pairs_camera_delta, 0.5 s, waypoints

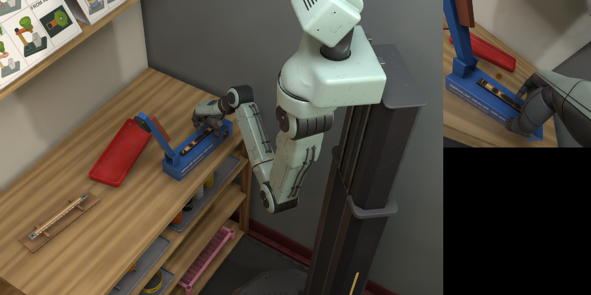R -52 -56 2023, -2 68 74, -78 -47 41, 38, tips 19 17 149, 20 95 150, 8 53 90, -13 48 79. Base. Camera 1531, 0 -69 -73

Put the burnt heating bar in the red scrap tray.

position x=+0 y=+1 z=+0 rotation rx=-0.2 ry=+0.0 rz=+0.0 grip=+15 thumb thumb_x=+0 thumb_y=-12 thumb_z=+1 index index_x=-1 index_y=+14 index_z=+1 middle middle_x=+0 middle_y=+0 middle_z=+0 ring ring_x=+0 ring_y=+0 ring_z=-1
